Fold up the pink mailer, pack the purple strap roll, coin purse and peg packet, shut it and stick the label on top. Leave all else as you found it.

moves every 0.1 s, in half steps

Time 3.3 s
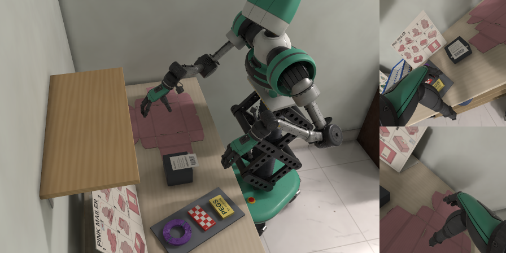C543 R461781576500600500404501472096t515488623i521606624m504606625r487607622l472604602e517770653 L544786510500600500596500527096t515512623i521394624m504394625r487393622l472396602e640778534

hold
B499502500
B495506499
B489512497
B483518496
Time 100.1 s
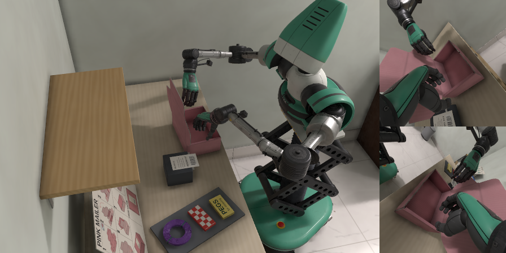C543 R496789606473596491529499404030t515525624i521570625m504569625r487570621l472572610e559770680 L514787550474596491535501406046t515483624i521423625m504423625r487422622l472420610e585743466

hold
hold
hold
R501498502
hold
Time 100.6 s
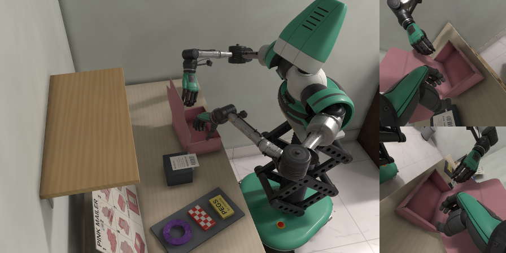C543 R496789606473596492529499404030t515525624i521570625m504569625r487570621l472572610e559770680 L513788550474596491535501406046t515483624i521423625m504423625r487422622l472420610e585743466

hold
hold
R493492515492512499500t500496500i500503500m500504500r500504500l500503500 L517506468502486499500
R489484530483524500500t500490500i500509500m500509500r500509500l500509500 L533510435506470498500
R488480538478530501500t500485500i500514500m500514500r500513500l500514500 L541514417508462497500
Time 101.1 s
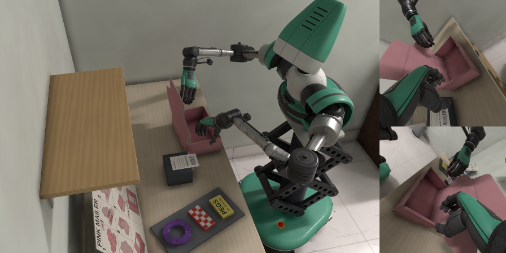C543 R494787609473595487518492402041t515519624i521575625m504575625r487576621l472578610e562769683 L517789542475596490547503412046t515483624i521423625m504423625r487422622l472420610e591743462

R489480537478528501500i500512500m500512500r500512500l501510500 L539512416506462498500
R486482539477528499500 L525514414505462497500
R485482540477530499500l500502500 L508514411505462497500
R485482538477530499500 L486512412507462495500
R487482536477530499500 L470510416507462495500e527496490
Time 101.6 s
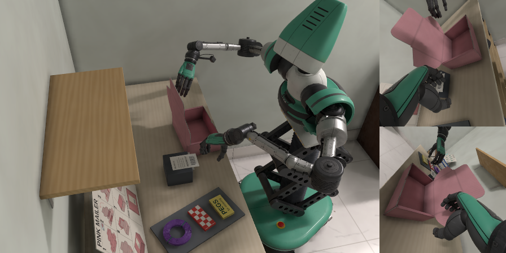C543 R490782618469592476493473404061t514509624i521585625m504585625r487585621l473587610e573766692 L520792520482598489573506432046t515483624i521423625m504423625r487422622l472420610e609745453

R485484538479530498500 L458508417505462497500e514494495
R485484538479530498500 L452508419506462498500
R484482536477528499500e537480521 L451508420506462498500
R483484534478528501500 L451508420506462498500
R477484533478530501500 L452508419503462498500
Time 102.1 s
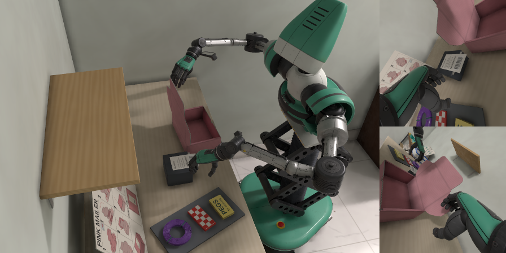C543 R485778627463587468469455416061t514509624i521585625m504585625r487585621l473587610e582762698 L509795499488599490591507460046t515483624i521423625m504423625r487422622l472420610e611744453

R472486527479530498500 L452508419503462498500
R467488519479530498500 L452508421506462498500
R461492511477530499500 L452508421506462498500
R460496502478530501500 L452508419506462498500
R459498495478530501500 L452508419506462498500
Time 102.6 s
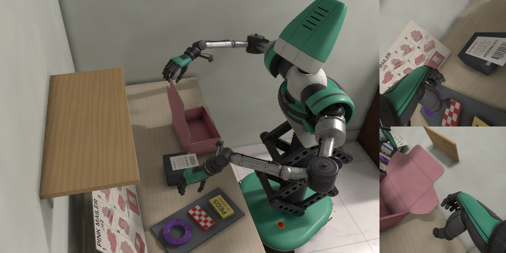C543 R476776630455581462448442437061t514509624i521585625m504585625r487585621l473587610e584765698 L497797479493599492600506493046t515483624i521423625m504423625r487422622l472420610e606746455

R460500489478530501500e488476504 L452508419504462499500
R463500489480528499500e486470505 L452508421503462498500e463498517
R477500495487518499500e491478504 L452506421505462497500e456496521
L451506420506462498500
L452508419504462499500
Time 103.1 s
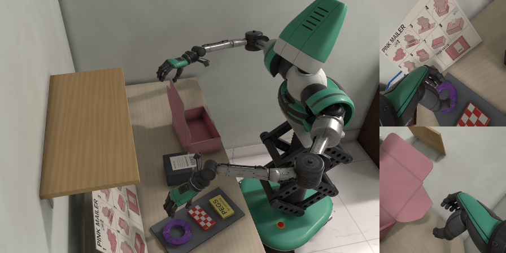C543 R470776629449577461439436453061t514509624i521585625m504585625r487585621l473587610e582760698 L485799459498600497596503526046t515483624i521423625m504423625r487422622l472420610e596746459

L452506419504462499500
R500498500 L451506420504462499500
L454506425503464498500
L471504452502478499500
hold
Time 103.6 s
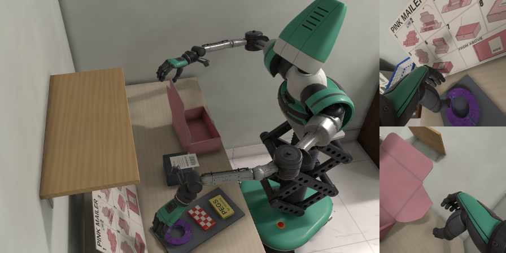C543 R469776629449577461439436453061t514509624i521585625m504585625r487585621l473587610e582760698 L476801442500600501586499551046t515483624i521423625m504423625r487422622l472420610e581747470

L499498498
hold
L500500500
hold
hold
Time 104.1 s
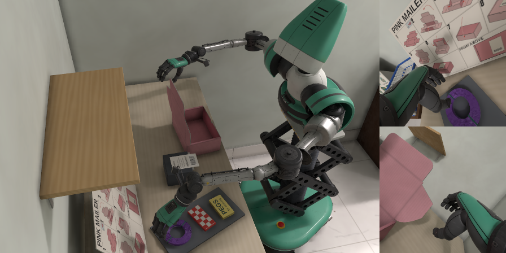C543 R470776629449577461439436453061t514509624i521585625m504585625r487585621l473587610e582760698 L476801442500600500586500550046t515483624i521423625m504423625r487422622l472420610e580747470

R500498500 L498500501
hold
hold
hold
L500528497
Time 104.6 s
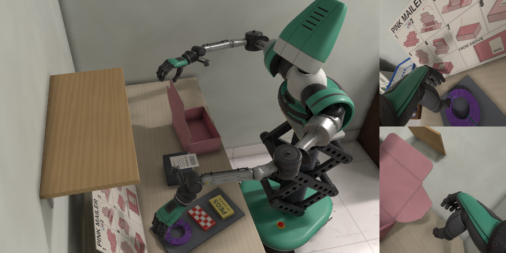C543 R469775629449577461439436453061t514509624i521585625m504585625r487585621l473587610e582760698 L475801442500600500586500550046t515483624i521423625m504423625r487422622l472420610e580748471

L500556493
L501576494
L500570497
L500554500
L502534499
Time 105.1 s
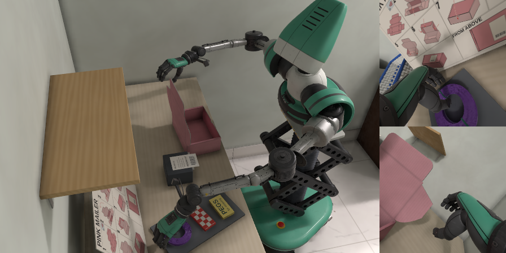C543 R469775629449577461439436453061t514509624i521585625m504585625r487585621l473587610e582760698 L475817441500600500586500550046t515483624i521423625m504423625r487422622l472420610e578754474

L500516500
hold
L500500500
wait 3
Lt501497500i500502500m500502500r500503500l500501500
Lt500495500i500505500m500505500r500505500l500503500
Lr500505500
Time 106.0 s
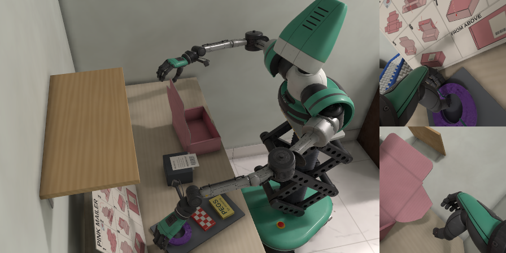C543 R469775629449577461439436453061t514509624i521585625m504585625r487585621l473587610e582760698 L476818441500600500586500550042t515482624i521425625m504425625r487424622l473421610e578755475

Lt500496500i500504500m500500501r500505500l500503500
Lt500497500i500505500m500499500r500506500l500503500
Lt500497500i500499500r500506500l500504500
Lr500506500
Lt500497501i500499500r500506500l500504500
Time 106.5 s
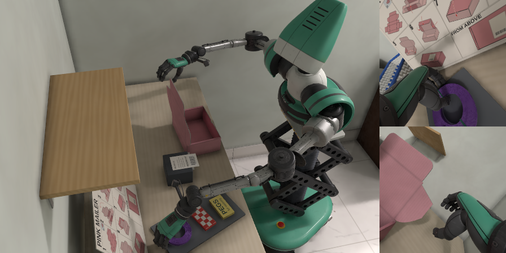C543 R469775629449577461439436453061t514509624i521585625m504585625r487585621l473587610e582760698 L476818441500600500586500550036t515477624i521427625m504425625r487433622l473426610e578755475

Lt500497500r500506500l500504500
L500502500t500496500r500506500l500504500
Lt500495500r500506500l500505500
Lr500506500l500505500
Lt500495500r500506500l500506500
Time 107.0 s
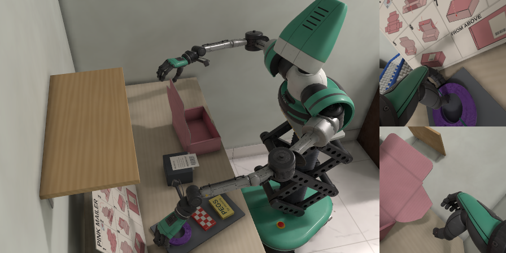C543 R470775629449577461439436453061t514509624i521585625m504585625r487585621l473587610e582760698 L476818441500600500586500550034t515474625i521426626m504425625r487441622l473432610e578755475

Lt500494500r500506500l500506500
Lt500495499i500503500m500501500r500489499l500495500
Lt501487496i500507499m500504499
Lt502480493i500510498m500506499
Lt502480493i500511497m500507498r501497500l500499499
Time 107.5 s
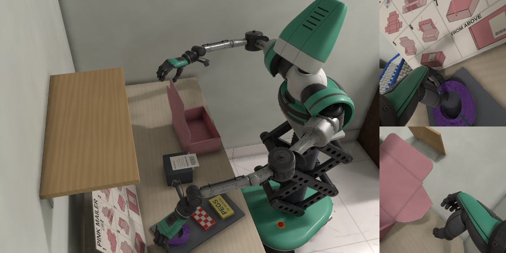C543 R470775629449577461439436453061t514509624i521585625m504585625r487585621l473587610e582760698 L475818441500600500586500550022t515466623i521429625m504428625r487433621l473430610e578755475

Lt502484494i499512497r501502500
Lt502485495
hold
hold
hold
hold
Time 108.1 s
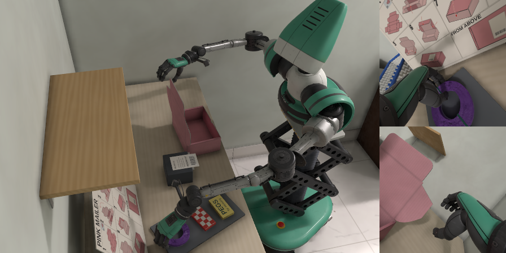C543 R470775629449577461439436453061t514509624i521585625m504585625r487585621l473587610e582760698 L475818441500600500586501550021t515465623i521429625m504430624r488435621l473431609e578756475

L501456502500510500500e510474483
L506414508502522499500
L519398531500530500500
L538422561500532500500
L553450585500530500500
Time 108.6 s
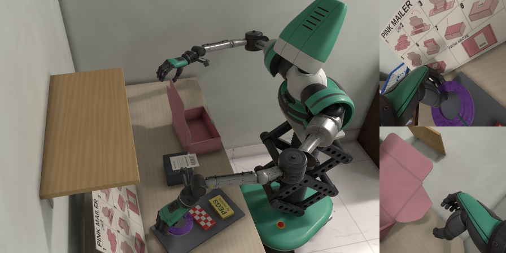C543 R469775629449577461439436453061t514509624i521585625m504585625r487585621l473587610e582760698 L478804445500600499593501537021t515465623i521429625m504430624r488435621l473431609e586748466

L558472596502530499500
L560484602503530498500
L560486602502530499500
L560488602502530499500e547490476
L560488602502532499500e541490481
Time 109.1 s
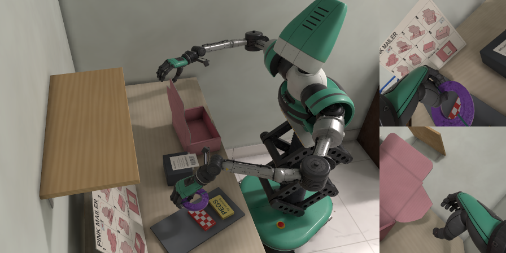C543 R469775629449577461439436453061t514509624i521585625m504585625r487585621l473587610e582760698 L494798472499600499600501509021t515465623i521429625m504430624r488435621l473431609e601746457

L560488602503532498500e534494486
L560488602502530499500e525496490
L560488602502530499500e521494492
L560488602502532499500
L560486602502532499500
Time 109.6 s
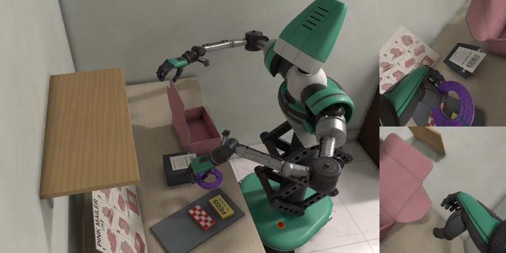C543 R469775629449577461439436453061t514509624i521585625m504585625r487585621l473587610e582760698 L508795497499600499598500482021t515465623i521429625m504430624r488435621l473431609e608745454

L560490602502530499500
L558488603502530499500
L554488604502530499500
L540488609502530499500e465496513
L521492613502530499500t503485495i500513497e441496524
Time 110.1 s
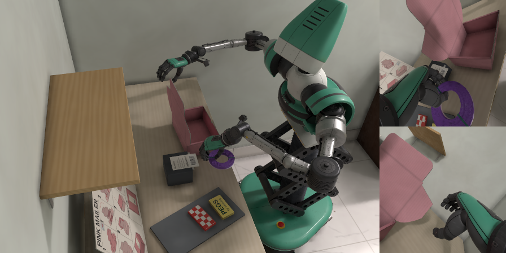C543 R470775629449577461439436453061t514509624i521585625m504585625r487585621l473587610e582760698 L522792524500600500590500457021t515465623i521429625m504430624r488435621l473431609e605745455

L497494613500530500500
L477498612500530500500
L463498610502530499500
L457498609502530499500e410502566
L457498609501530502500e416500575
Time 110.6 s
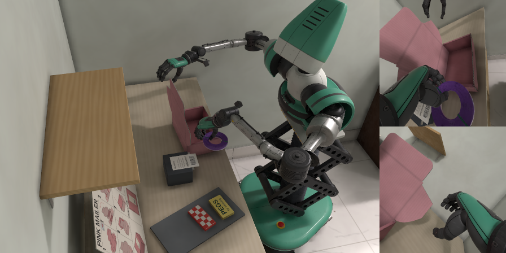C543 R469775629449577461439436453061t514509624i521585625m504585625r487585621l473587610e582760698 L516792552501600500576499435021t515465623i521430625m504430624r488435621l473431609e584746467

L457498609501530502500e422502580
L459498608501530502500e429506587
L459500608501530502500e436508592
L458508606501530502500e443510599
L460522602501528502500e451516601
